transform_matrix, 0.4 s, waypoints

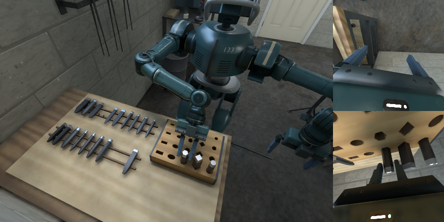R 569 101 113, 69 14 -71, -19 98 0, 33. L 379 420 114, 0 0 -100, 0 100 0, 110. Base. Camera 852 190 664, -58 -35 -74, -53 85 1
right matrix: -0.695 -0.188 0.694 0.569 -0.130 0.982 0.136 0.101 -0.707 0.004 -0.707 0.113; gripper: 0.033
left matrix: -1.000 -0.001 0.000 0.379 -0.001 1.000 0.000 0.420 0.000 0.000 -1.000 0.114; gripper: 0.110
base: 0.000 0.000 0.000

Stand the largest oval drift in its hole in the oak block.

right matrix: -0.694 -0.188 0.695 0.569 -0.130 0.982 0.136 0.100 -0.709 0.004 -0.706 0.143
left matrix: -1.000 0.000 0.000 0.378 0.000 1.000 -0.001 0.420 0.000 -0.001 -1.000 0.114
